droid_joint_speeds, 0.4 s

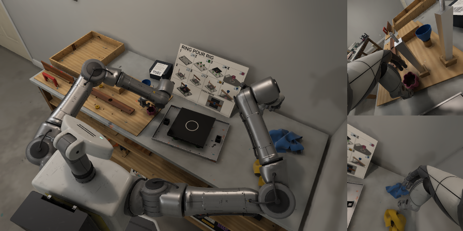R joints 63 97 -31 111 80 -93 58, 566 -521 1203, 1 0 -100, 89 -45 1, 46, tips 14 20 134, 25 82 135, 6 82 135, -11 43 71. L joints 106 25 -104 90 99 -97 165, 647 52 916, 0 0 -100, -8 -100 0, 69, tips 12 -9 134, 26 -93 136, 7 -93 135, -11 -44 72. Torso joints 646. Base. Camera -209 -423 2002, 60 23 -77, 36 -93 0

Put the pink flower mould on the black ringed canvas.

[0.00, 0.00, 0.00, 0.00, 0.00, 0.00, 0.00, 0.56, 0.000, 0.000, 0.000, 0.000, 0.000, 0.000, 0.000, 0.000, 0.000, 0.000, 0.000, 0.000, -0.08, -0.04, -0.03, -0.01, -0.07, 0.05, 0.05, 0.45, 0.003, -0.015, 0.000, 0.000, 0.014, 0.000, 0.000, 0.016, 0.000, 0.000, 0.000, 0.000, 0.000, 0.000, 0.000, 0.000]
